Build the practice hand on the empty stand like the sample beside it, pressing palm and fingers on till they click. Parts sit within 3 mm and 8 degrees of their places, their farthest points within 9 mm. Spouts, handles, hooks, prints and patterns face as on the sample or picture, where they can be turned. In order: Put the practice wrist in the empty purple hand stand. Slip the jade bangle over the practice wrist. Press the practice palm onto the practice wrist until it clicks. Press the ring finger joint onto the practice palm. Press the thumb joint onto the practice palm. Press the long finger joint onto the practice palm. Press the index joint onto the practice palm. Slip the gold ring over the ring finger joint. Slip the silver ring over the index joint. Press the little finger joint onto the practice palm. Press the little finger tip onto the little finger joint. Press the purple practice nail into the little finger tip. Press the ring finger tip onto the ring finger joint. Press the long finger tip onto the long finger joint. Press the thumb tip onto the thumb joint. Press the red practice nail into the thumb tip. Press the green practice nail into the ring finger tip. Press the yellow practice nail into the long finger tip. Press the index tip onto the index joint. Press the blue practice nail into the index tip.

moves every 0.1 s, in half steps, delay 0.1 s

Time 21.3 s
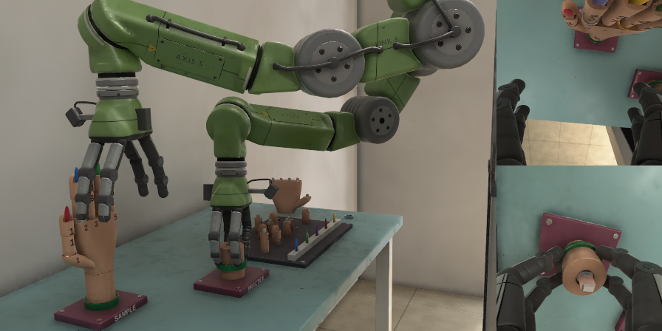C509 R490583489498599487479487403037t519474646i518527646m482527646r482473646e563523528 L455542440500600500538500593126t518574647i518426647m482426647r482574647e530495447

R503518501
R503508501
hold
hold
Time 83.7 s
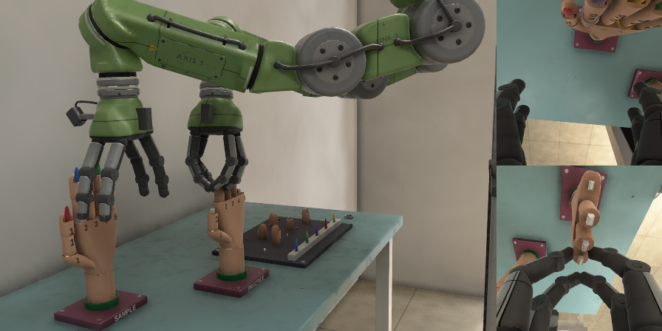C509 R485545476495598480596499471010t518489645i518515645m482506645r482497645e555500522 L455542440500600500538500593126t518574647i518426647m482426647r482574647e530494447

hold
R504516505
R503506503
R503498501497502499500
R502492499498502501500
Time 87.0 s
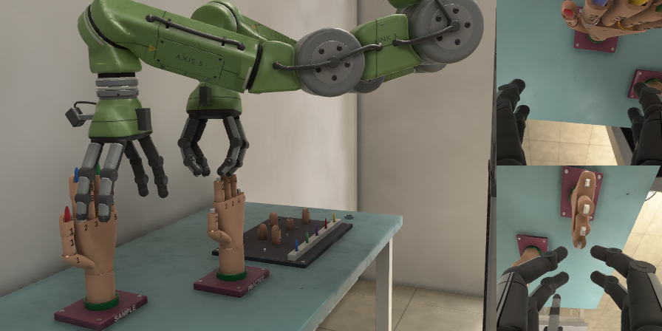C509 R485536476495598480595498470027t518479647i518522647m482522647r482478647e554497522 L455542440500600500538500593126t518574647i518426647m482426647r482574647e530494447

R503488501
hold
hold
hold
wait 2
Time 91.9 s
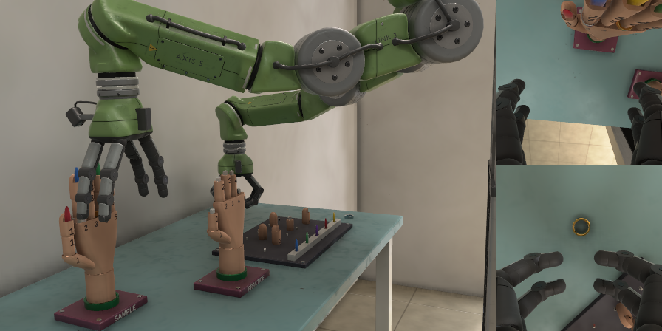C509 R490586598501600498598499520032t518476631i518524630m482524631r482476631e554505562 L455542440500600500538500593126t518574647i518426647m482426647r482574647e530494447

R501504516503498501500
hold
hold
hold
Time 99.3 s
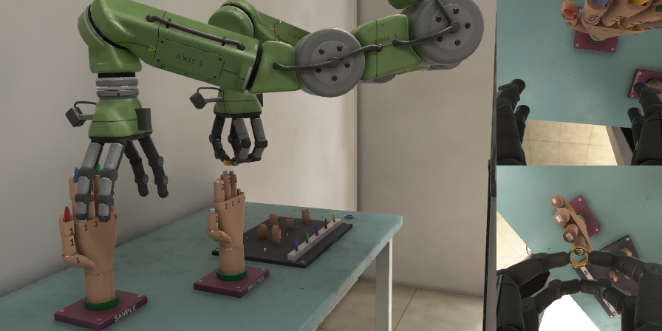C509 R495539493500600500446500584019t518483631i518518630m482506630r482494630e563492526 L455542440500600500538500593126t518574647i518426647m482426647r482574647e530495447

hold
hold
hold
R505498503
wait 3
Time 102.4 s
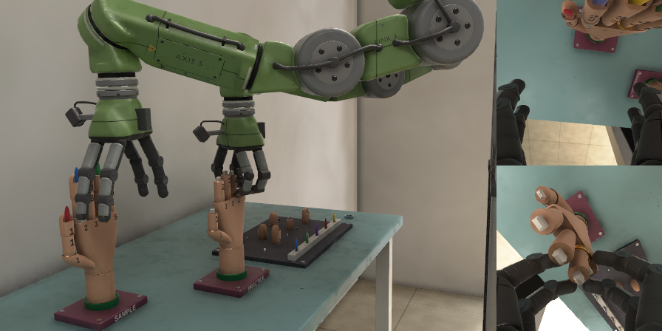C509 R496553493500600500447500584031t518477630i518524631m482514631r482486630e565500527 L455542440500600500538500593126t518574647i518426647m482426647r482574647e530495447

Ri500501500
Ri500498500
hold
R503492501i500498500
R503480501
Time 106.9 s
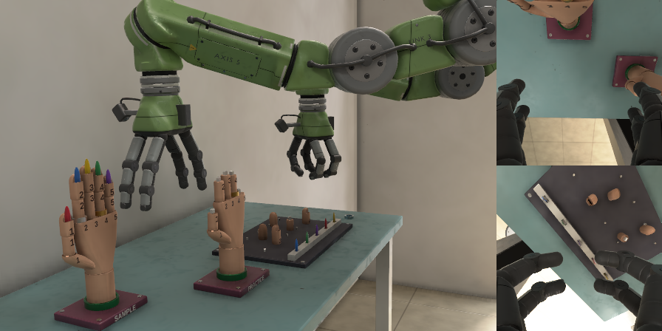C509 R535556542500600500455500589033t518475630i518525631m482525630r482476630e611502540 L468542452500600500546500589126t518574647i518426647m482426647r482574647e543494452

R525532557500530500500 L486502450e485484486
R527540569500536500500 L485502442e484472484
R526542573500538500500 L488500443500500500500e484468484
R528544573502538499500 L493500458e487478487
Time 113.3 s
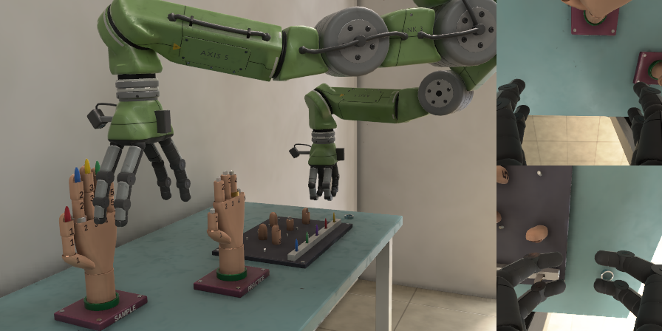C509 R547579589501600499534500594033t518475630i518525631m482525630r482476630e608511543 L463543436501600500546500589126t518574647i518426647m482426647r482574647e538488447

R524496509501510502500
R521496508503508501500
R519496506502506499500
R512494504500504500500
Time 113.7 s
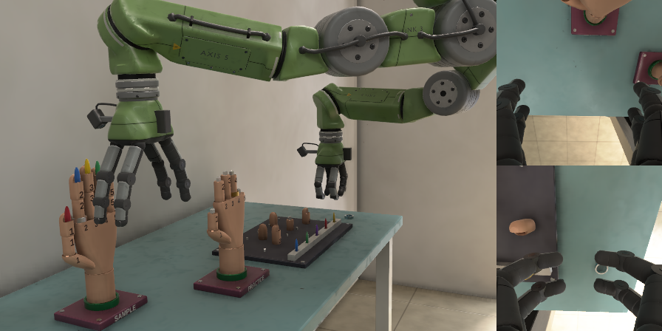C509 R552579591500600500540500592033t518475630i518525631m482525630r482476630e611511542 L463543436501600500546500589126t518574647i518426647m482426647r482574647e538488447

hold
Re503556497
hold
hold
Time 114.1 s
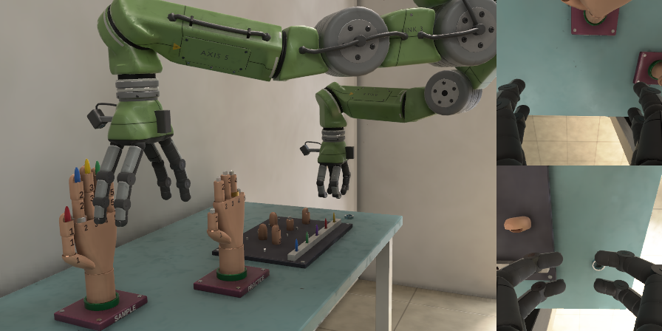C509 R553578592500600500542500591033t518475630i518525631m482525630r482476630e611511541 L463543436501600500546500589126t518574647i518426647m482426647r482574647e538488448

hold
hold
R504500499
hold
R502500499
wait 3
B499504493
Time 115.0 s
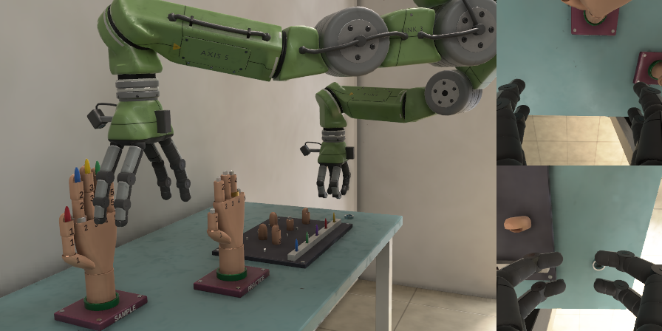C509 R553579592500600500542500591033t518475630i518525631m482525630r482476630e611511541 L463543436501600500546500589126t518574647i518426647m482426647r482574647e538488447

B496512480
L501500497 B493519469
B493520468
B496512482
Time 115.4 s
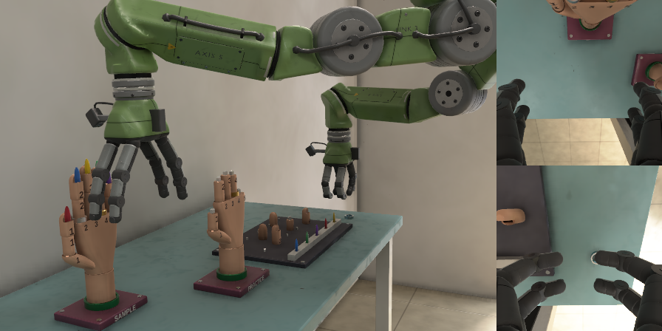C509 R558579591500600499546501589033t518475630i518525631m482525630r482476630e614511537 L460542440500600500550500586126t518574647i518426647m482426647r482574647e536488447

hold
hold
hold
hold
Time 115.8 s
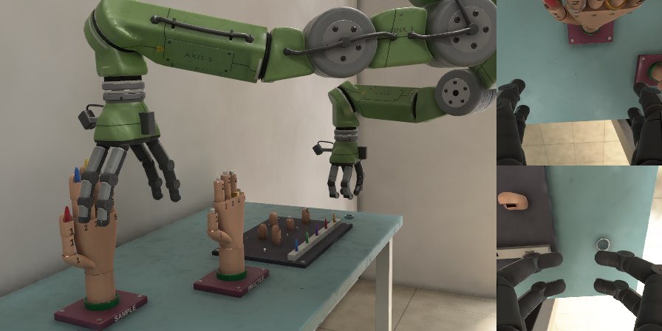C509 R561578587500600500549500587033t518475630i518525631m482525630r482476630e614511533 L457543439501600501553499585126t518574647i518426647m482426647r482574647e534488446

hold
hold
hold
hold
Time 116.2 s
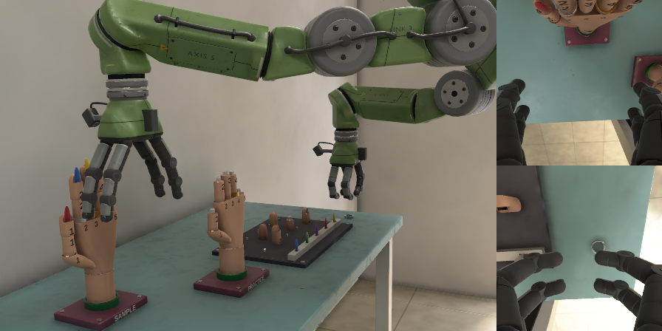C509 R561579589500600500549500587033t518475630i518525631m482525630r482476630e615511533 L458542441501600500553500585126t518574647i518426647m482426647r482574647e534488446

hold
hold
R506504504500508500500
R508506504500518500500
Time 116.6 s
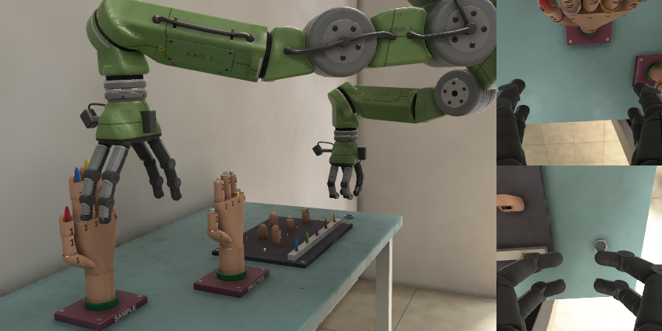C509 R561579588500600500549500587033t518475630i518525631m482525630r482476630e614511533 L458543440501600500553500585126t518574647i518426647m482426647r482574647e534488446

R510512505500534500500
R511520507500550500500
R512524511501558502500
R513524513501560502500
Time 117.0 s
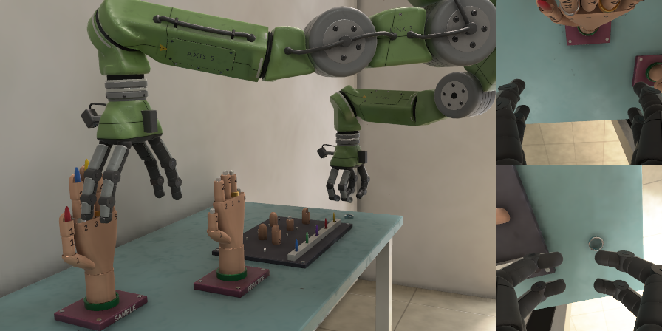C509 R562581589500600500568500574033t518475630i518525631m482525630r482476630e614512533 L458543440501600500553500585126t518574647i518426647m482426647r482574647e534488446

R514524512500560500500
R514524510500556500500
R511518507500542500500
R506510504502526499500
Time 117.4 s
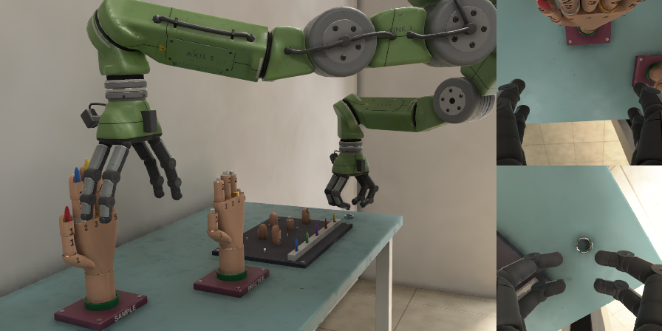C509 R565587592500600499592500539033t518475630i518525631m482525630r482476630e614515534 L458543440501600500553500585126t518574647i518426647m482426647r482574647e534488446

R504504501502512499500
R502500499500504500500
hold
R502500499
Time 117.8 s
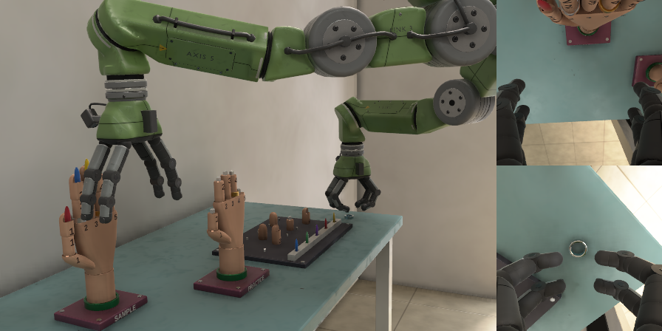C509 R565588592500600500596500527033t518475630i518525631m482525630r482476630e614515534 L458543440501600500553500585126t518574647i518426647m482426647r482574647e534488446

hold
R502508499
R502516499
R501524497
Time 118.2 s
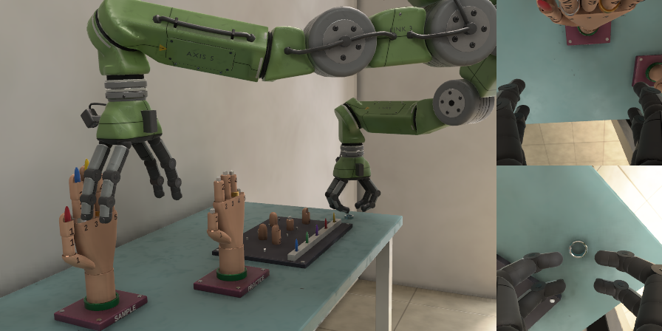C509 R565589592500600499596500527033t518475630i518525631m482525630r482476630e614516534 L458543440501600500553500585126t518574647i518426647m482426647r482574647e534488446

R499528498503500501500
R500524500
R502518499
hold
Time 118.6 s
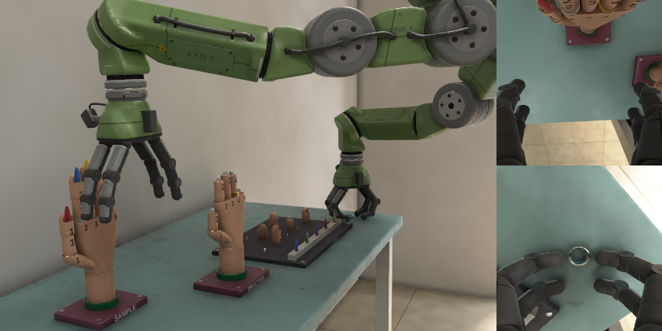C509 R565595592500600500596500527033t518475630i518525631m482525630r482476630e614517534 L458543440501600500553500585126t518574647i518426647m482426647r482574647e534488446

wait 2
Rt500503500i500498500m500498500r500502500
Rt500505500i500495500m500496500r500504500
hold
Ri500495501m500496501r500504501
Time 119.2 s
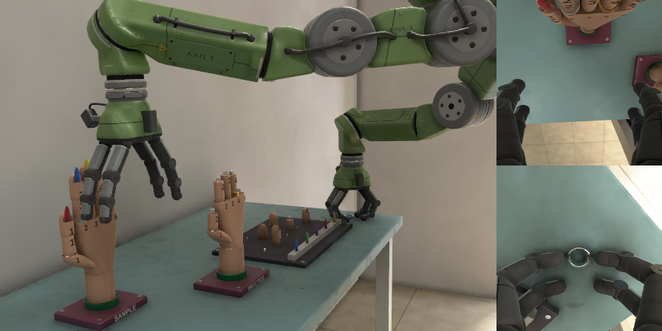C509 R565595592500600500596500527029t518478630i518523630m482523630r482477630e614517534 L458543440501600500553500585126t518574647i518426647m482426647r482574647e534488446

Rt500502501i500495501m500496501r500504501
Rt500502500i500495500m500496500r500504500
Rt500503500i500495500m500495500r500505500
Rt500498500i500500499m500495500r500505500
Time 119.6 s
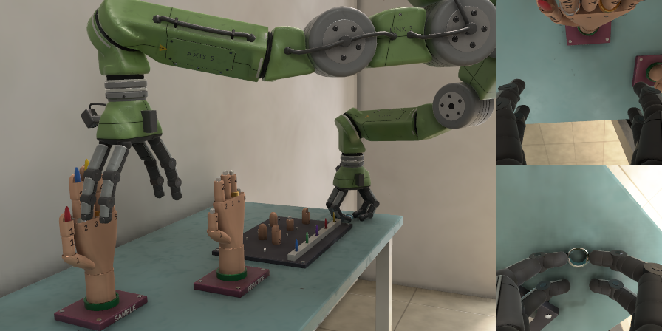C509 R565595592500600501596500527021t518481631i518518631m482519631r482482631e614517534 L458543440501600500553500585126t518574647i518426647m482426647r482574647e534488446

Rm500495500r500505500
Ri500501500m500495500r500505500
Rm500495500r500505500
Rm500495500r500505500
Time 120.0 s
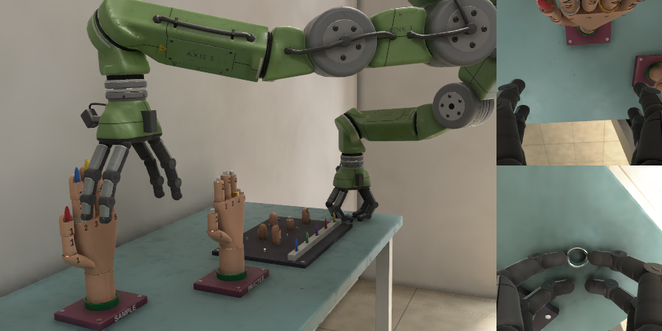C509 R565595592500600501596500527022t518479630i518518630m482513630r482487630e614517534 L458543440501600500553500585126t518574647i518426647m482426647r482574647e534488446

Rm500495500r500505500
Rm500495500r500505500
Rm500495500r500504500
Rt500505499i500497499m500498499r500502499
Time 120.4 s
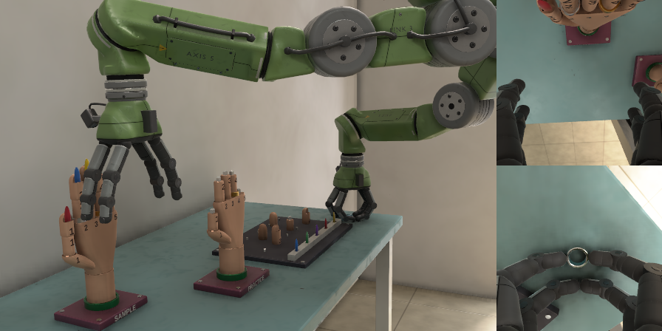C509 R565595592500600501596500527023t518479630i518518631m482507630r482493630e614517534 L458543440501600500553500585126t518574647i518426647m482426647r482574647e534488446

Rt500507498i500493497m500496497r500504497
Rm500496497r500505497
Rt500505499i500493498m500495498
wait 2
R503496501
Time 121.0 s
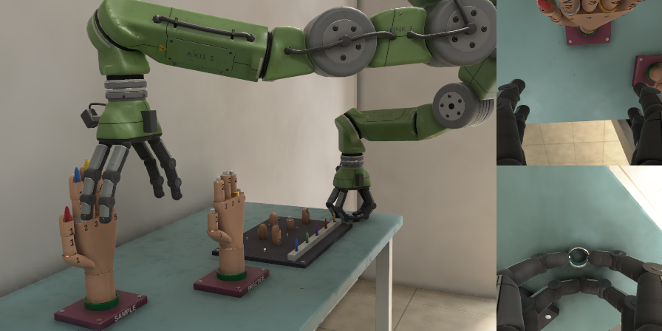C509 R565595592500600501596500527019t518483631i518517631m482506630r482494630e614517534 L458543440501600500553500585126t518574647i518426647m482426647r482574647e534488446

R503490501
R502482499
R499476498
R489472487500502500500
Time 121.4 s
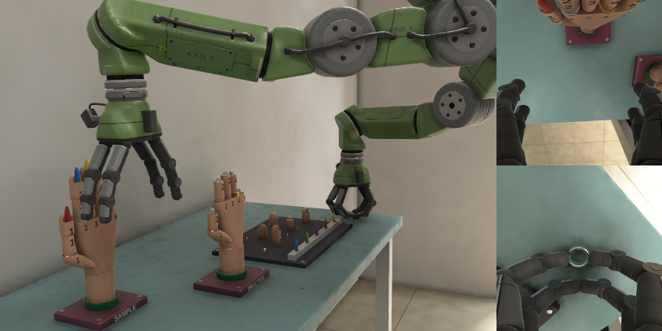C509 R565593592500600501596500527019t518482631i518517631m482506630r482494630e614517534 L458543440501600500553500585126t518574647i518426647m482426647r482574647e534488446

R477468474500506500500
R463466459498510501500
R455464452498510501500
R451466447500512500500
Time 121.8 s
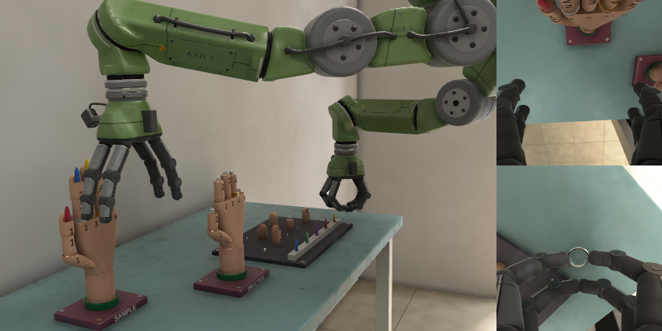C509 R559586586500600500598500522019t518482631i518517631m482506630r482494630e615516533 L458543440501600500553500585126t518574647i518426647m482426647r482574647e534488446

R448464445500512500500
R450464445498512501500
R450466445498512501500
R452466442498512501500
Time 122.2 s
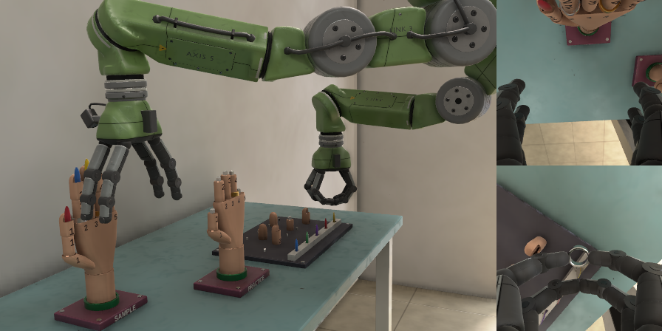C509 R548579574500600501599500514019t518482631i518517631m482506630r482494630e614514533 L458543440501600500553500585126t518574647i518426647m482426647r482574647e534488446

R452466442498512501500
R452466442498512501500
R453466442498512501500
R453466442499510503500
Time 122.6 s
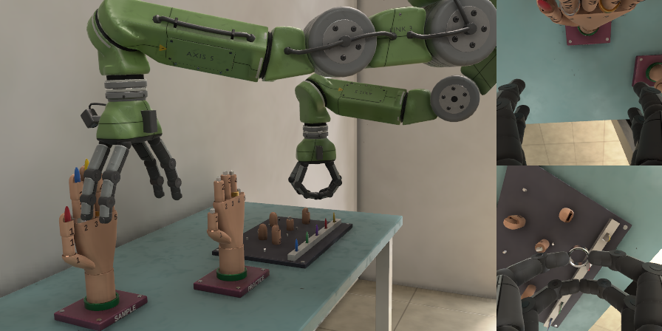C509 R537572562500600500600500505019t518482631i518517631m482506630r482494630e610513534 L458543440501600500553500585126t518574647i518426647m482426647r482574647e534488446

R455466441501510502500
R455466441500512500500
R455466441498512501500
R457466438498512501500
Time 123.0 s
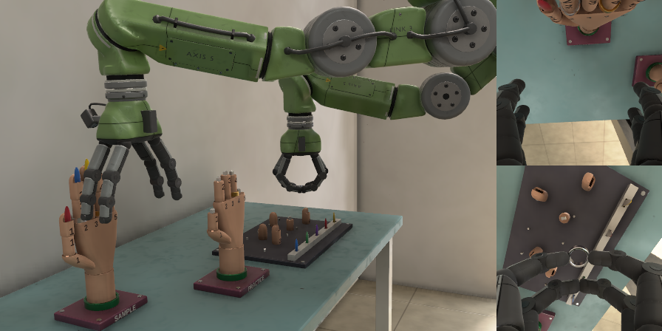C509 R527565550500600501600500496019t518482631i518517631m482506630r482494630e604512534 L458543440501600500553500585126t518574647i518426647m482426647r482574647e534488446

R459464438498512501500
R459464438498512501500
R460464437498512501500
R462464437500512500500
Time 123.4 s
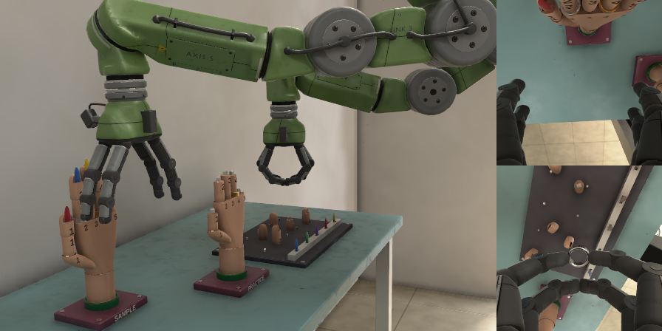C509 R518558537500600500599500488019t518482631i518517631m482506630r482494630e595509533 L458543440501600500553500585126t518574647i518426647m482426647r482574647e534488446

R462462437500510500500
R464462436498510501500
R466464435499512503500
R467466433499512503500
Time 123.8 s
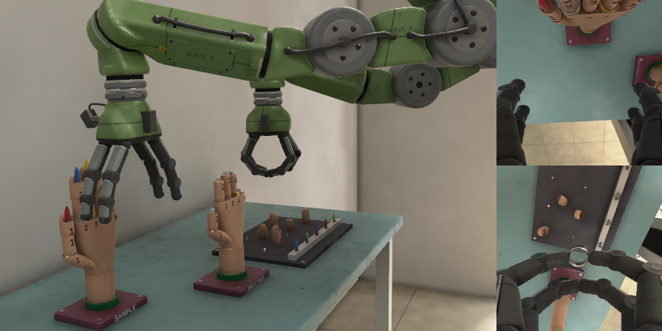C509 R510550523500600500598500480019t518482631i518517631m482506630r482494630e585505530 L458543440501600500553500585126t518574647i518426647m482426647r482574647e534488446

R467464433498512501500
R467466433498512501500
R467468433500512500500
R469470430500512500500
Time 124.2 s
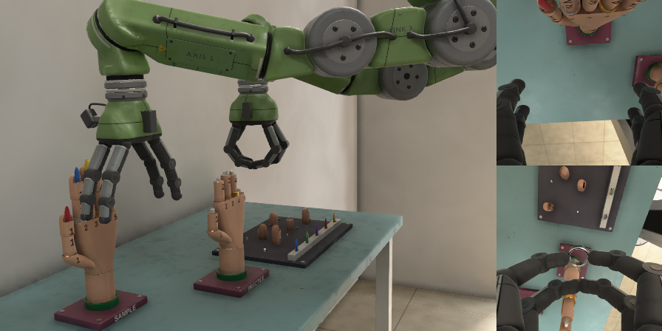C509 R502543509500600500596500471019t518482631i518517631m482506630r482494630e576501524 L458543440501600500553500585126t518574647i518426647m482426647r482574647e534488446

R469470430499512503500
R468476428499510503500
R468480428498510501500
R468488428498512501500
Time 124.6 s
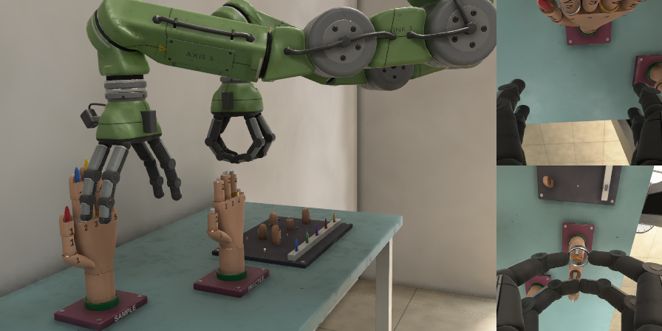C509 R494538493500600501593500463019t518482631i518517631m482506630r482494630e567496517 L458543440501600500553500585126t518574647i518426647m482426647r482574647e534488446

R469496430499512503500
R472506440499510503500
R476510453499508503500
R484510470499506503500
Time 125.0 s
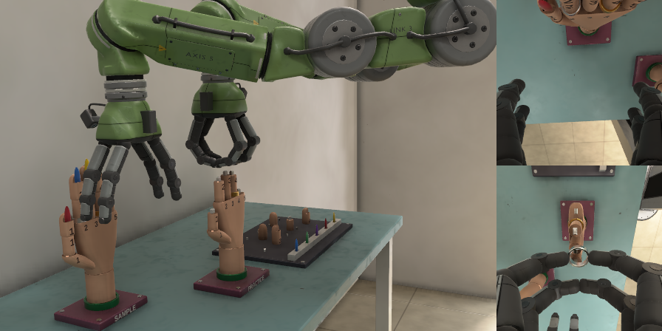C509 R487538480500600501590500456019t518482631i518517631m482506630r482494630e558491509 L458543440501600500553500585126t518574647i518426647m482426647r482574647e534488446

R491508484
R498504494
R502500499
R504500501500500500500
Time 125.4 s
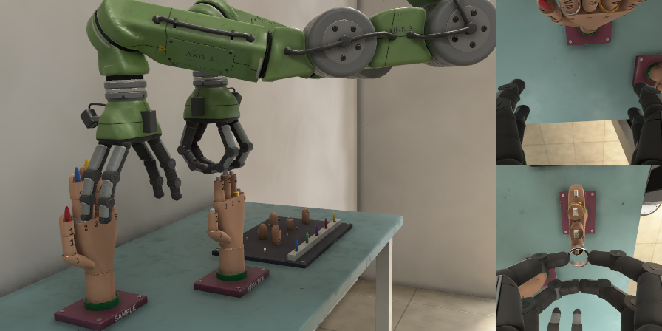C509 R485540476500600500589500454019t518482631i518517631m482506630r482494630e556489506 L458543440501600500553500585126t518574647i518426647m482426647r482574647e534488446

hold
hold
R498506501504500494500
R496514501506500487500
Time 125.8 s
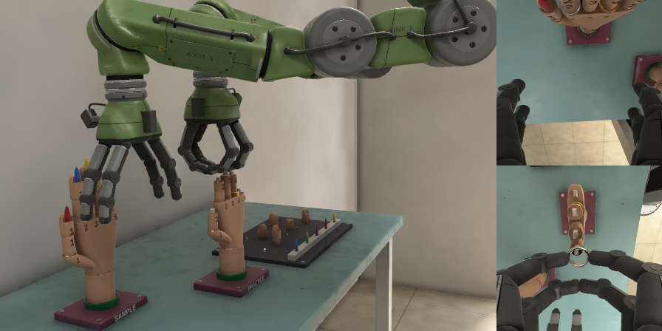C509 R485540476500600501589500454019t518482631i518517631m482506630r482494630e556489506 L458543440501600500553500585126t518574647i518426647m482426647r482574647e534488446

R498520501505500490500
R503524501
R505528503499500503500
R505526503496500506500
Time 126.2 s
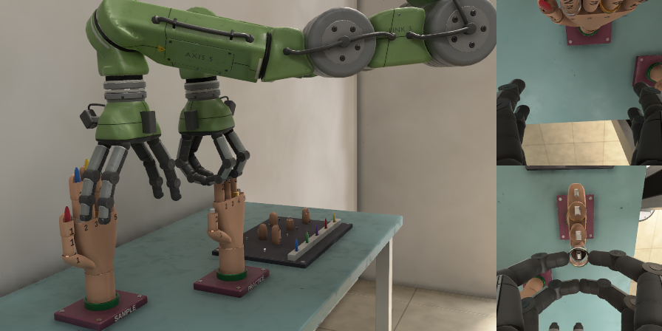C509 R484545476506600504589496454019t518482631i518517631m482506630r482494630e552486504 L457543440501600500553500585126t518574647i518426647m482426647r482574647e534488446

R505528503494500508500
R505528503495500510500
R503526503
R503518501497500505500
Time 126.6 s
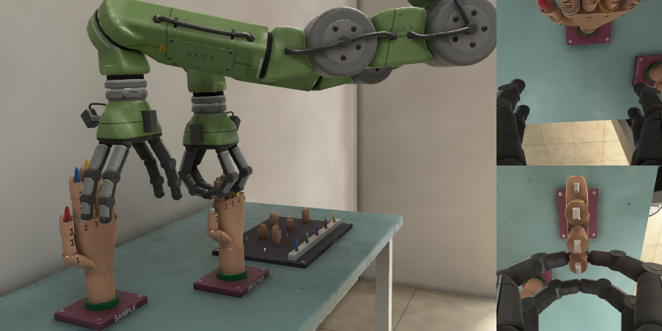C509 R485551476501600501589500454019t518482631i518517631m482506630r482494630e555492506 L458543440501600500553500585126t518574647i518426647m482426647r482574647e534488446

R502508499499500503500
hold
hold
hold
hold
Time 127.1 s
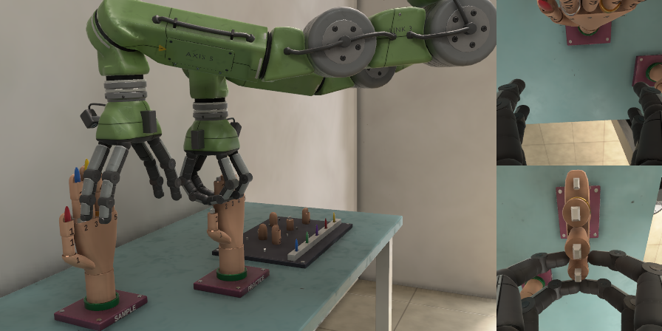C509 R484553476500600500589500454019t518482631i518517631m482506630r482494630e556494506 L458543440501600500553500585126t518574647i518426647m482426647r482574647e534488446

hold
R503498503
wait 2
R504498501
hold
Rt500504498i500495498m500497498r500504498
